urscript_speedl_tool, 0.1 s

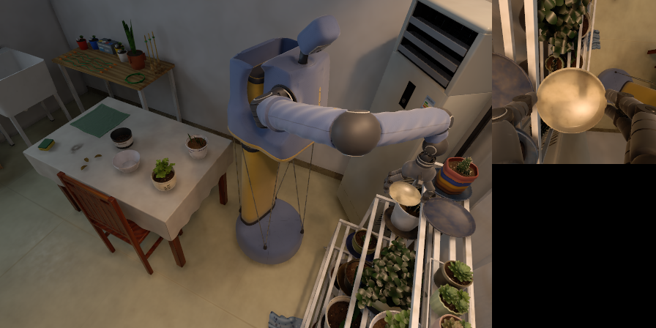R 671 920 733, 1 100 0, -89 1 45, 118, tips 0 -76 176, 15 63 178, -15 66 178. Base. Camera 2140, 1 72 69, 100 -2 0

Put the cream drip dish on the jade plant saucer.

speedl(in_tool([-0.005, -0.095, 0.012, 0.00, 0.00, 0.00]), a=5)
rq_move(82)
set_thumb([0.000, 0.000, 0.000])
set_index([0.000, 0.000, 0.000])
set_middle([0.000, 0.000, 0.000])
set_base([0.000, 0.000, 0.00])
